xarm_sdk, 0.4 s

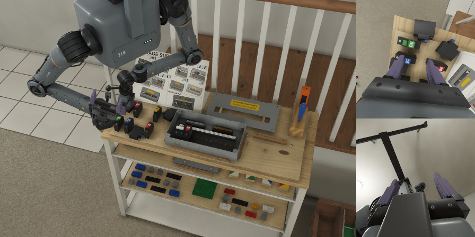R 240 -246 565, 38 0 92, 73 61 -30, 94. L -66 -20 133, -9 -9 -99, -60 80 -1, 58. Base. Camera 1315 -718 1625, -55 42 -72, 63 78 -3
right.set_servo_cartesian([240.0, -246.0, 564.6, -18.3, 13.5, -54.2])
right.set_gripper_position(850)
left.set_servo_cartesian([-66.2, -19.8, 133.4, -179.1, -7.4, -143.3])
left.set_gripper_position(527)
base.move(0.0, 0.0, 0.0)

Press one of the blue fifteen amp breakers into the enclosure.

right.set_servo_cartesian([239.9, -245.8, 564.6, -18.3, 13.5, -54.2])
left.set_servo_cartesian([-29.4, -32.8, 129.4, -180.0, -0.2, -147.6])
base.move(0.2, 0.1, 0.0)
